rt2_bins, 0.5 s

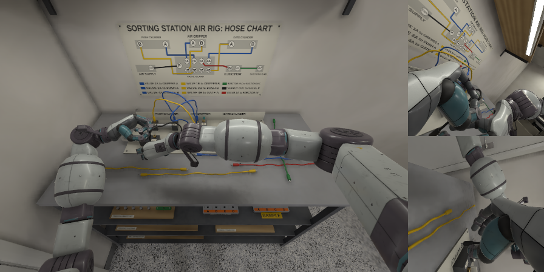R 582 225 111, 61 39 -69, -42 90 13, 35, tips 22 30 153, 33 86 155, 9 85 155. L 594 218 204, -33 -92 -20, -90 37 -21, 0, tips 24 -47 134, 28 -65 136, 9 -56 79. Base. Head 0 45. Camera 117 0 666, 71 0 -71, 0 -100 0

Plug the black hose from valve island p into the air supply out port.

0 146 134 117 128 128 128 180 128 128 128 128 128 128 128 128 128 128 128 128 128 128 128 254 128 128 128 128 128 128 128 128 128 128 128 128 128 128
